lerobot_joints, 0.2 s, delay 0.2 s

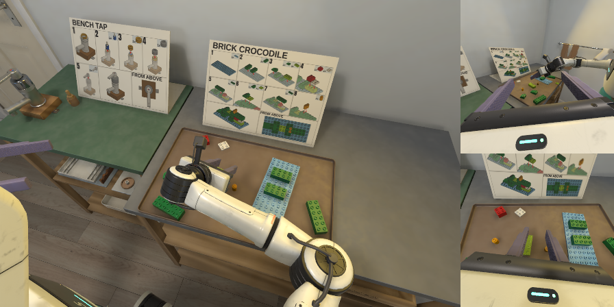R joints 78 9 -86 98 -148 93 87, 567 23 80, 72 -3 -69, -4 -100 0, 45. L joints -37 33 75 129 -43 77 -32, 288 335 264, 66 -75 -7, -71 -65 29, 128. Torso joints 259. Base. Camera 206 -178 692, 54 27 -80, 44 -90 -1
{"right_j1.pos": 78.0, "right_j2.pos": 8.8, "right_j3.pos": -85.5, "right_j4.pos": 98.0, "right_j5.pos": -147.7, "right_j6.pos": 93.1, "right_j7.pos": 87.3, "right_grip.pos": 35, "left_j1.pos": -37.2, "left_j2.pos": 32.8, "left_j3.pos": 75.2, "left_j4.pos": 129.4, "left_j5.pos": -42.7, "left_j6.pos": 77.4, "left_j7.pos": -31.9, "left_grip.pos": 100, "t1.pos": 259.4, "forward.pos": 0.0, "left.pos": 0.0, "turn_left.pos": 0.0}

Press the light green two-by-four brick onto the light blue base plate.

{"right_j1.pos": 79.5, "right_j2.pos": 4.2, "right_j3.pos": -90.8, "right_j4.pos": 94.4, "right_j5.pos": -145.5, "right_j6.pos": 91.7, "right_j7.pos": 92.6, "right_grip.pos": 35, "left_j1.pos": -37.1, "left_j2.pos": 32.6, "left_j3.pos": 75.0, "left_j4.pos": 129.4, "left_j5.pos": -42.7, "left_j6.pos": 77.5, "left_j7.pos": -32.2, "left_grip.pos": 100, "t1.pos": 261.0, "forward.pos": -0.1, "left.pos": 0.0, "turn_left.pos": 0.0}
